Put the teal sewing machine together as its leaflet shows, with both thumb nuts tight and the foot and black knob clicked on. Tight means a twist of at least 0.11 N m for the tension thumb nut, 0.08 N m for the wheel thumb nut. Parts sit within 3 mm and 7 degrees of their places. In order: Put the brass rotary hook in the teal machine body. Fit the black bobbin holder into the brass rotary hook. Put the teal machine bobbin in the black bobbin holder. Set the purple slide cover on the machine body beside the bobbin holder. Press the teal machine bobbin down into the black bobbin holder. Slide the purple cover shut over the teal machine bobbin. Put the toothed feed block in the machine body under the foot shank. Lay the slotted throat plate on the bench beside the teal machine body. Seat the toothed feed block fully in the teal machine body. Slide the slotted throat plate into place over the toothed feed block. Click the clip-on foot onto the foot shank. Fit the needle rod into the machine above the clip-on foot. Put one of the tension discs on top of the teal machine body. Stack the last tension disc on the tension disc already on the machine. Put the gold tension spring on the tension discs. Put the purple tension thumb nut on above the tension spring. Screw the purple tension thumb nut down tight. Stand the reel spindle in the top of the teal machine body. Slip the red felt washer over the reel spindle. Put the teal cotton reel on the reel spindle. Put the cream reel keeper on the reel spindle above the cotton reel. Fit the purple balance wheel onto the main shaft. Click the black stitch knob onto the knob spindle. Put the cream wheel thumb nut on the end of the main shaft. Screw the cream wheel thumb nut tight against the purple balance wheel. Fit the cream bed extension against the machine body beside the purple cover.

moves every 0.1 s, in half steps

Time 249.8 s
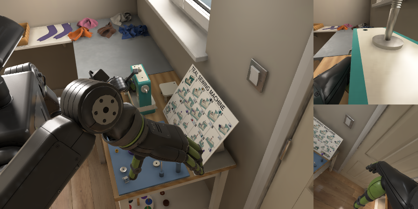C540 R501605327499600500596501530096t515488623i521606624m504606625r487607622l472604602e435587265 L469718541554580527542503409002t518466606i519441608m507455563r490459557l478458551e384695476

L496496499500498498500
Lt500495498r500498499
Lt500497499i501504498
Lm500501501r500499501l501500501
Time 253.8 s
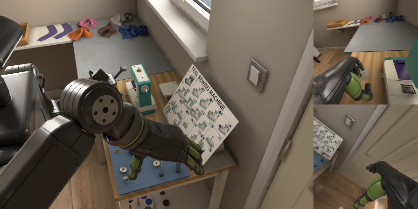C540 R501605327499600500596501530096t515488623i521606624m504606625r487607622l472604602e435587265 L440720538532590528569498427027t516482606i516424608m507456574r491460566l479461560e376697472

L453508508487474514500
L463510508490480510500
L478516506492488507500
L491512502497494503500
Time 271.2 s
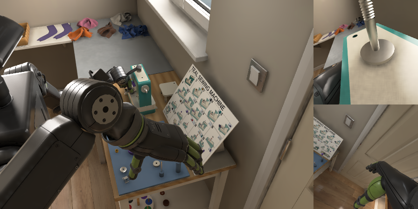C540 R501604327499600500596501530096t515488623i521606624m504606625r487607622l472604602e435587265 L462717539530595510530500405018t516477608i517432608m506455563r490457556l478458551e386691482

L502504500i502512495
L498504500
L498506500
L498506500
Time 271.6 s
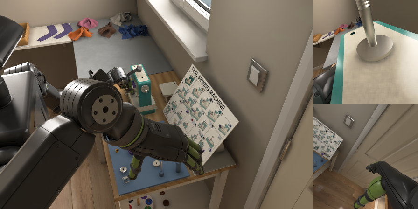C540 R500604327499600500596501530096t515488623i521606624m504606625r487607622l472604602e435587265 L462718539531595510530500405018t516477607i517432609m506455563r490457556l478458551e386691482

L498498500
hold
hold
hold
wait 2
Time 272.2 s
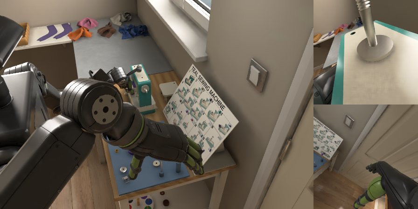C540 R501605327499600500596501530096t515488623i521606624m504606625r487607622l472604602e435587265 L462718539530595510530500405018t516477607i517432609m506455563r490457556l478458551e386691481

Lt500490496i502511495
Lt500496498i501505498
Lt500501500i500499500
Lt500503500i500497500
Lt499505500i499495500
Lt500505500i499492500m500501504r500501504l500502503
Li499494499m500501506l500501503
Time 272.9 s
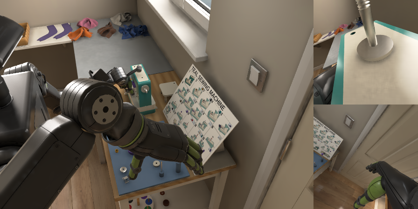C540 R501605327499600500596501530096t515488623i521606624m504606625r487607622l472604602e435587265 L462718539530595510530500405023t516480607i517428609m506455563r490457556l478458551e386691481

Li500497499r500502507l501502506
Lm500500506l501500504
L494498499501500496500m500500506r500500503l500500503
L489496496502500492500r500500502l500500502
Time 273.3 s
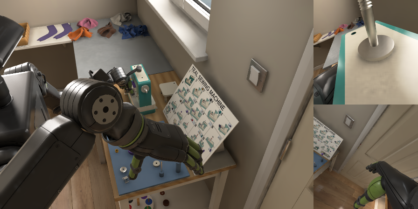C540 R501605327499600500596501530096t515488623i521606624m504606625r487607622l472604602e435587265 L462717539531594510530500405027t516482607i516424608m506456571r490459563l478460557e385692481

L485498493503500488500m500500503r500500502
L483498494504500489500r500501503
L483500494504500489500r500500502l500500501
L485500495502500490500r500500501
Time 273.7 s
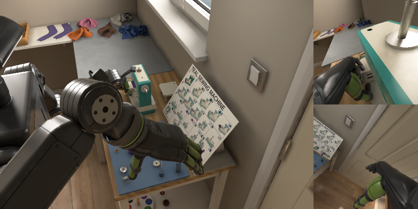C540 R500604327499600500596501530096t515488623i521606624m504606625r487607622l472604602e435587265 L459717537539591512530500405027t516482607i516424608m506456574r490460566l478460558e379693478

L485502495502500490500
L485502495504500489500l501501501
L489500496
hold
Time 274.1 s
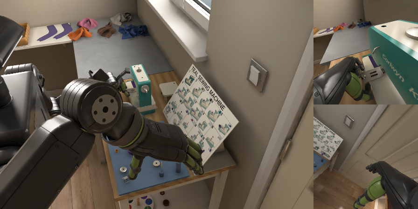C540 R500604327499600500596501530096t515488623i521606624m504606625r487607622l472604602e435587265 L456718536545588514530500405027t516482607i516424608m506456574r490459566l479461559e374695475

hold
L500500500
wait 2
L498498500500502498500
L498498502500504498500t501495499i501505500
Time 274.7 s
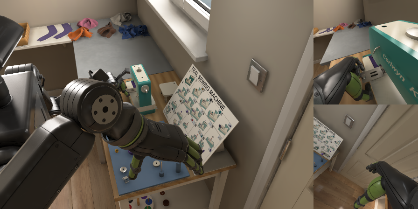C540 R500604327499600500596501530096t515488623i521606624m504606625r487607622l472604602e435587265 L456718536545588514530500405027t516482607i516424608m506456574r490459566l479461559e373695475

L498498502500504500500
Li501505500
Lt500498500i500505500
Li500505500
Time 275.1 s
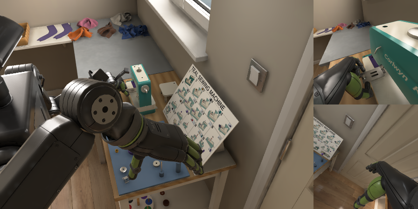C540 R500604327499600500596501530096t515488623i521606624m504606625r487607622l472604602e435587265 L456717537546588513528500404020t517478606i517429608m506456574r490459566l479461559e372694476

Lt500499500i500505500
Lt500498500i500503500
Lt500497499i500503498m500500499r500500499l500500499
Lt500492497i501507496m500500497r500500497l500500497
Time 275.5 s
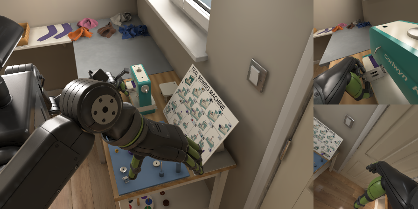C540 R500604327499600500596501530096t515488623i521606624m504606625r487607622l472604602e435587265 L456717536546588513528500404018t517477607i517432608m506456574r490459566l479461559e372694476

Lt501489496i502511494
Lm500500497r500500497
Li502513495m500500497r500500497l501499498
Lt500489496m500500497l501499498
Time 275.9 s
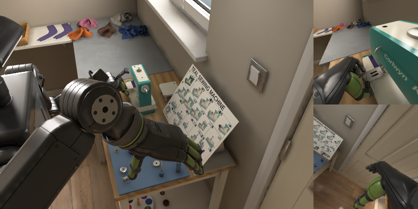C540 R500604327499600500596501530096t515488623i521606624m504606625r487607622l472604602e435587265 L456717536546588513528500404017t517476607i517432608m506456570r490459562l479461556e372694476

Lm500500497r500500497l501499498
Lm500500497r500500497l500500498
hold
L502498500500500502500m500500497r500499497l500500498
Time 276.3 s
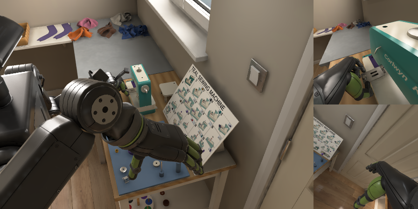C540 R500604327499600500596501530096t515488623i521606624m504606625r487607622l472604602e435587265 L456717536546588513528500404017t517477607i517432608m506456567r490459559l479460554e372694476

L505496503499498506500
L507496504498498508500
L507496504498498508500m500499498r499499499l500499499
L510496502501498506500
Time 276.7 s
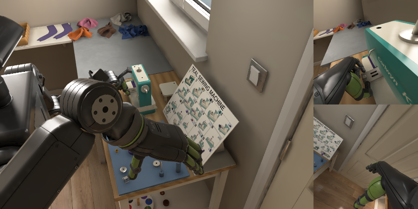C540 R500604327499600500596501530096t515488623i521606624m504606625r487607622l472604602e435587265 L457717537541590513529500404017t517477607i517432608m506456564r490459557l479460552e376694477

L510496502503498507500
L510496502504496509500r500499499l500499499
L510496502504496509500
L510496502503498507500
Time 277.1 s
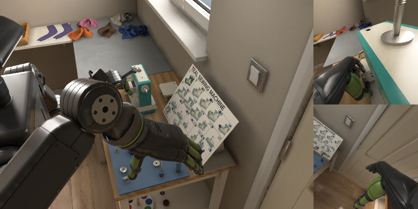C540 R500604327499600500596501530096t515488623i521606624m504606625r487607622l472604602e435587265 L459717538535592516531505405018t517477607i517432608m506455563r490457556l478458551e381693479

L508496502500498508500
L506496501500498508500
L506496501501500506500
L504498501499506504500
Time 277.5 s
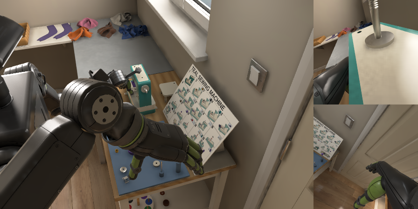C540 R501605327499600500596501530096t515488623i521606624m504606625r487607622l472604602e435587265 L461716538530594517532507405018t517477607i517432608m506455563r490457556l478458551e384693480

L502496500500510502500
L500498500500510500500e485494511
L498498502498508498500e486494509
L500500502491504496500
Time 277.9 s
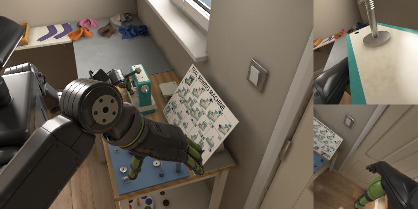C540 R501605327499600500596501530096t515488623i521606624m504606625r487607622l472604602e435587265 L461716538531594514525506403018t517477607i517432608m506455563r490457556l478458551e382692481

L502500502487500495500
L503502503491496496500
L503504503499496496500
L502504500501498494500
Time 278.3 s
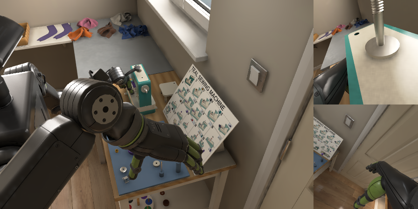C540 R501604327499600500596501530096t515488623i521606624m504606625r487607622l472604602e435587265 L462717538533594508526499404018t517477607i517432608m506455563r490457556l478458551e384692481

L498504500502500492500
L498504500502498492500
L498504500503494495500
L498500500502498498500
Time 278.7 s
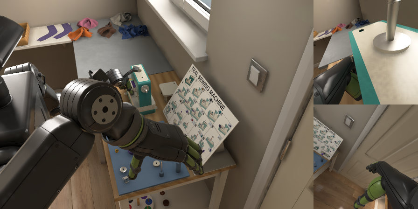C540 R500604327499600500596501530096t515488623i521606624m504606625r487607622l472604602e435587265 L462718539538592511529500404018t517477607i517432608m506455563r490457556l478458551e382693479

L496500499500504500500
L496500499500502500500
L496500499500498500500
L496500499
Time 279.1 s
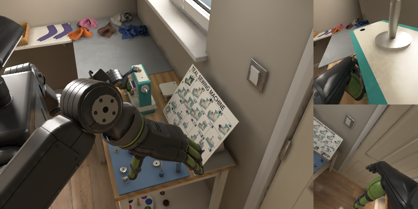C540 R501605327499600500596501530096t515488623i521606624m504606625r487607622l472604602e435587265 L462718538538592511528500404018t517477607i517432608m506455563r490457556l478458551e381693479

L494500499
L494500499500500500500
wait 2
L498500500
L500500500
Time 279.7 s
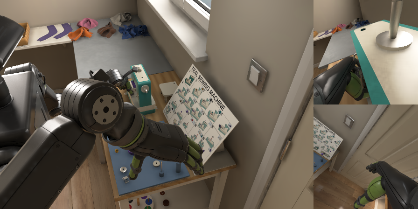C540 R501605327499600500596501530096t515488623i521606624m504606625r487607622l472604602e435587265 L462718538538592511528500404018t517477607i517432608m506455563r490457556l478458551e381693479

Lt499488495
L502500500
hold
hold
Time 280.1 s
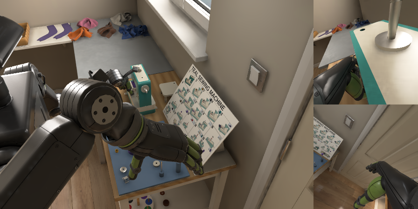C540 R500604327499600500596501530096t515488623i521606624m504606625r487607622l472604602e435587265 L462718538538592511528500404018t517476607i517432608m506455563r490457556l478458551e382693479

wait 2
Lt499494498i501507498
Lt501500500i500501500
Lt500502500i500498500
Lt499505501i499495500
Lt498508500i499490499m500501503r500501502l500501501
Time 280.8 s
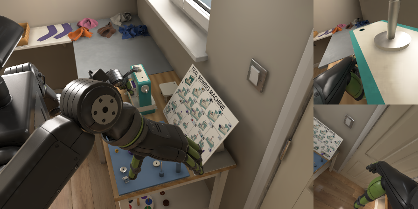C540 R500604327499600500596501530096t515488623i521606624m504606625r487607622l472604602e435587265 L462718538538592511528500404021t517479607i517429608m506455563r490457556l478458551e382693479

L500500502t498508500i499490499m500500506r500503503l501503503
L500500502t498507500i499492499m500500506r500502506l500501504
Lt499505500i500498500m500500506r500501504l500501503
L493494496i500502500m500501505r500500503l500499504
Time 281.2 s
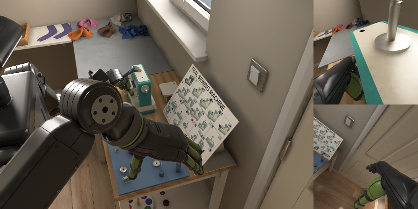C540 R500604327499600500596501530096t515488623i521606624m504606625r487607622l472604602e435587265 L462718538538592511528500404032t516486607i516421607m506456570r490460561l478460555e382693479

L481484492t499502499m500501504r500500502l501501504
L472464478502506500500t501488499i501511500m500500503r500500505l501501504
L467442456502514500500t500495499i500502499m500500501r500500503e454492506
L476430440500522502500t501497499i500504500m500500501r500500503
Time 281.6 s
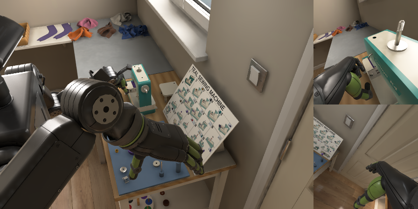C540 R501605327499600500596501530096t515488623i521606624m504606625r487607622l472604602e435587265 L456709531539592509521501402022t516480607i517428607m506456574r490460565l479461559e375692480

L494426431500526502500t501497500i500501500r500500501
L510426424500528502500t501497499i501507499m500500499r500500499l500500499
L521430421500528502500t500498500i500504500m500500501r500499500l500500501
L526434420500528502500t500496500r500500501e526488520
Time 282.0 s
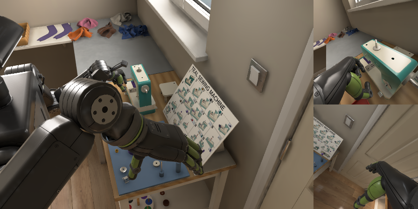C540 R500604327499600500596501530096t515488623i521606624m504606625r487607622l472604602e435587265 L458695517539592502504501400018t517478606i517432607m506457574r490460565l479461559e374691482

L528440416500528502500t501496500i500500501m500500501r500500501l500500501e535488520
L529446412500528500500t501497500e544492514
L530450410500528502500t501498499i501505499m500500498r500500499l500500499
L530456406500530502500t500499500i500501500m500500499
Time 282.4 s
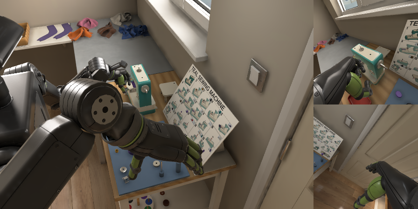C540 R500604327499600500596501530096t515488623i521606624m504606625r487607622l472604602e435587265 L464682495537593494481502402013t517474606i518434607m506457574r490460566l478461560e384689485

L531464404498530500500t500498499i500503499e558490504
L529472402498528500500t500500501i500498500m500500501l501500500e545462536
L525478401500528502500t500501500r500500501e539432564
L521488400500528502500i500498501e543432556
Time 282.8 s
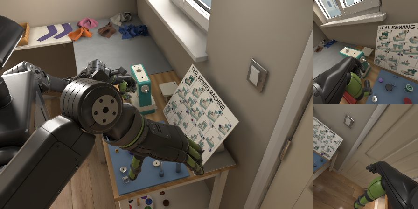C540 R501604327499600500596501530096t515488623i521606624m504606625r487607622l472604602e435587265 L470677473534593487460502408013t517473606i518433607m506457574r490460566l479461559e394681492

L517498401498528502500e550448533
L514508399498528502500e555468512
L510514398498526502500e557484494
L505522399498526500500e550502478
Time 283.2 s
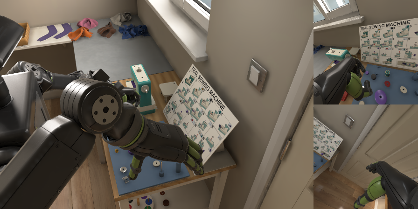C540 R501604327499600500596501530096t515488623i521606624m504606625r487607622l472604602e435587265 L473679450530593481443501418014t517474606i518432608m506457574r490460566l479461559e406674495

L503530402500526500500e541520464
L498538405500524502500e532530458
L493544408498524502500e519532457
L488554414498522500500e508534461
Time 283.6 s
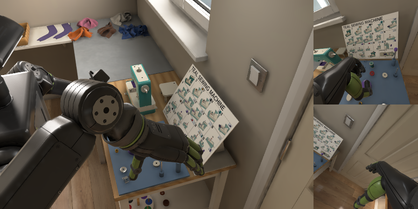C540 R501605327499600500596501530096t515488623i521606624m504606625r487607622l472604602e435587265 L472689429525594475429501430014t517474606i518432608m506457574r490460566l479461559e414679486

L483560419500520500500
L480566424500520500500
L478570430498520502500
L477574438498518502500
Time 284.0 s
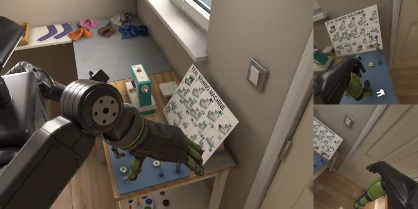C540 R501605327499600500596501530096t515488623i521606624m504606625r487607622l472604602e435587265 L468704413520594472419500441014t517474606i518432608m506457574r490460566l479461559e412687479

L475578445500516500500e475522484
L478574458500512500500e477514491
L485558476500508500500e480510496
L490538490
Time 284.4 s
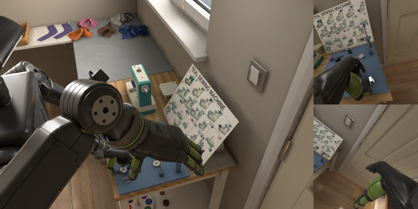C540 R501605327499600500596501530096t515488623i521606624m504606625r487607622l472604602e435587265 L464718405518594471415500448014t517474606i518432608m506457574r490460566l479461559e407690476

hold
hold
L500498502
hold
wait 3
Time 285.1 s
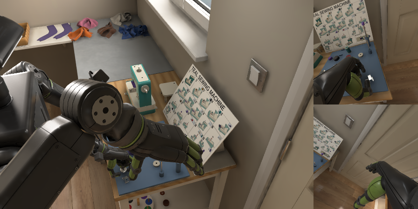C540 R501605327499600500596501530096t515488623i521606624m504606625r487607622l472604602e435587265 L464719404518594471415500448014t517474606i518432608m506457574r490460566l479461559e406691476

L503508495498500500500
L508520490
L508528490
L506528493
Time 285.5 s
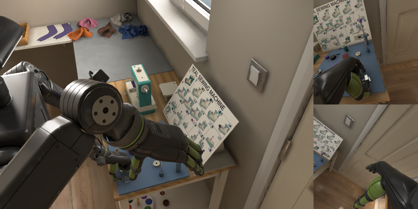C540 R501605327499600500596501530096t515488623i521606624m504606625r487607622l472604602e435587265 L465724402518594470415500448014t517474606i518432608m506457574r490460566l479461559e406692474

L500524498
L498516502
L498508502
hold
